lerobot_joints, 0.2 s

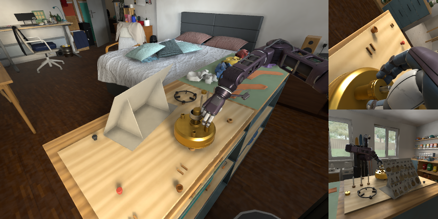R joints 110 65 -117 119 89 -40 -13, 465 -174 144, 18 -10 -98, 45 89 -1, 32, tips 12 17 105, 20 62 105, 5 62 105, -8 34 54, -18 33 50. Torso joints 683. Base. Camera 518 374 573, 20 -79 -58, -97 -24 -1
{"j1.pos": 110.1, "j2.pos": 64.6, "j3.pos": -117.4, "j4.pos": 119.1, "j5.pos": 88.8, "j6.pos": -40.0, "j7.pos": -13.1, "grip.pos": 40, "thumb_x.pos": 12.3, "thumb_y.pos": 16.7, "thumb_z.pos": 104.7, "index_x.pos": 19.8, "index_y.pos": 61.6, "index_z.pos": 105.3, "middle_x.pos": 4.9, "middle_y.pos": 61.7, "middle_z.pos": 105.4, "ring_x.pos": -8.4, "ring_y.pos": 33.7, "ring_z.pos": 54.5, "little_x.pos": -18.0, "little_y.pos": 32.6, "little_z.pos": 49.7, "t1.pos": 682.6, "forward.pos": 0.0, "left.pos": 0.0, "turn_left.pos": 0.0}

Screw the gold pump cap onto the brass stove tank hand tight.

{"j1.pos": 106.9, "j2.pos": 63.1, "j3.pos": -113.6, "j4.pos": 109.8, "j5.pos": 114.8, "j6.pos": -45.7, "j7.pos": -53.7, "grip.pos": 40, "thumb_x.pos": 12.4, "thumb_y.pos": 16.6, "thumb_z.pos": 104.7, "index_x.pos": 19.7, "index_y.pos": 61.6, "index_z.pos": 105.5, "middle_x.pos": 4.9, "middle_y.pos": 61.6, "middle_z.pos": 105.4, "ring_x.pos": -8.5, "ring_y.pos": 33.8, "ring_z.pos": 54.5, "little_x.pos": -17.3, "little_y.pos": 32.3, "little_z.pos": 49.5, "t1.pos": 680.5, "forward.pos": 0.0, "left.pos": -0.1, "turn_left.pos": 0.0}
